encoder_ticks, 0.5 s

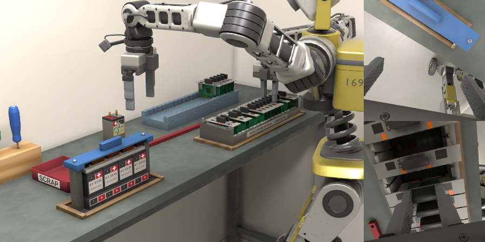R joints 106 97 -114 141 -99 88 -27, 252 -344 82, -1 -4 -100, -95 32 -1, 31. L joints -26 124 30 94 120 -88 20, 419 381 265, 0 0 -100, 0 -100 0, 110. Torso joints 422. Base. Camera -183 1695 687, 33 -89 -32, -94 -35 -1
3256,3157,746,3649,918,3053,1739,31,1755,3460,2389,3119,3416,1051,2274,110,422,0,0,2048

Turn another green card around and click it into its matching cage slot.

3262,3156,755,3645,935,3064,1734,50,1755,3460,2388,3120,3416,1052,2275,110,422,0,0,2048
